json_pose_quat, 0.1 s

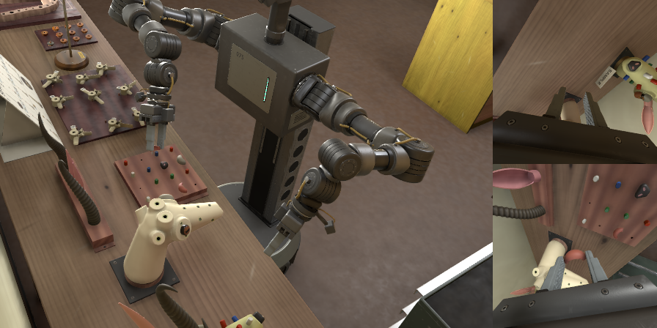R 557 47 219, 36 39 -85, -86 -20 -46, 40. L 532 511 204, 50 -9 -86, 82 35 45, 34. Base. Camera 1165 901 1162, -56 -46 -68, -72 68 13
{"right": {"position": [0.557, 0.047, 0.219], "rotation": [0.276, -0.774, 0.569, -0.031], "gripper": 0.040}, "left": {"position": [0.532, 0.511, 0.204], "rotation": [0.241, 0.560, 0.785, 0.112], "gripper": 0.034}, "base": [0.000, 0.000, 0.000]}

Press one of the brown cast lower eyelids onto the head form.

{"right": {"position": [0.571, 0.079, 0.228], "rotation": [0.315, -0.715, 0.624, 0.000], "gripper": 0.030}, "left": {"position": [0.532, 0.512, 0.204]}, "base": [0.000, 0.000, 0.001]}
